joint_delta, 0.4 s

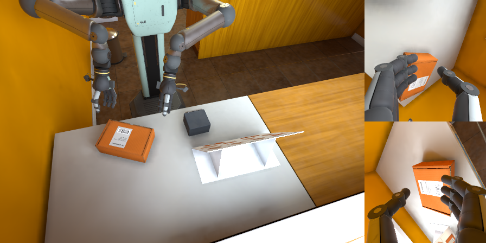R joints 126 51 -124 115 -76 -13 6, 582 -349 990, 44 -25 -86, -69 52 -50, 60, tips 0 -39 145, 23 38 146, 0 38 146, -23 38 147. L joints 100 14 -100 90 -54 -19 -32, 667 -80 966, 55 -32 -77, 77 -16 62, 38, tips 0 33 145, 23 -23 147, 0 -23 146, -23 -23 147. Torso joints 676. Base. Camera 1231 -203 1713, -53 20 -82, 31 95 4

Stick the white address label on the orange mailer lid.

R502497496498499504500499t500500500i500500500m500500500r500501500 L500500500500500499501499t500500500i500500500m500500500r500500500 B500500500
